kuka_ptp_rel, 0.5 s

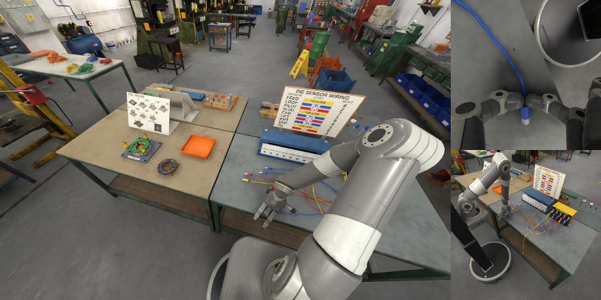R joints 26 47 29 134 -90 25 -78, 414 17 2, 0 0 -100, -87 50 0, 1, tips 0 -15 155, 30 115 165, 0 9 156, -30 114 166. Torso joints 841. Base. Camera 16 179 889, 64 19 -74, 29 -96 0

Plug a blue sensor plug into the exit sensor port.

PTP_REL {A1 6.33, A2 -4.25, A3 5.94, A4 -1.47, A5 13.24, A6 4.59, A7 -12.90}
GRIP(0.0)
SET_thumb({thumb_x 0.0, thumb_y 0.1, thumb_z 2.1})
SET_index({index_x 0.0, index_y -9.8, index_z 6.7})
SET_middle({middle_x 0.0, middle_y 2.7, middle_z 4.4})
SET_ring({ring_x 0.0, ring_y -6.8, ring_z 3.8})
